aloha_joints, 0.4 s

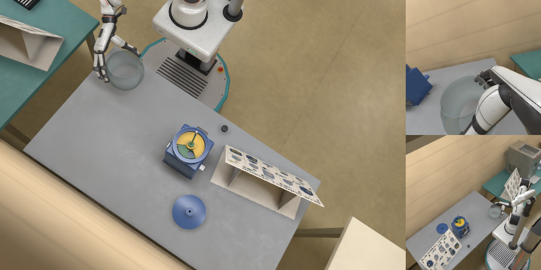R joints 64 43 133 62 70 -132, 386 -128 853, 17 75 -64, 98 -22 0, 136, tips 22 -28 169, 31 155 174, 6 157 175, -18 151 172, -40 146 146. Torso joints 591. Base. Camera 903 395 2263, -31 -4 -95, -53 84 14
[1.115, 0.750, 2.321, 1.078, 1.225, -2.296, 1.00, 0.022, -0.028, 0.169, 0.031, 0.155, 0.174, 0.006, 0.157, 0.175, -0.018, 0.151, 0.172, -0.040, 0.146, 0.146, 0.591, 0.000, 0.000, 0.000]

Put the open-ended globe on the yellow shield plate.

[0.977, 0.503, 2.320, 0.933, 1.289, -2.032, 1.00, 0.018, -0.002, 0.174, 0.029, 0.127, 0.181, 0.006, 0.139, 0.178, -0.017, 0.142, 0.174, -0.040, 0.146, 0.147, 0.591, 0.000, 0.000, 0.000]
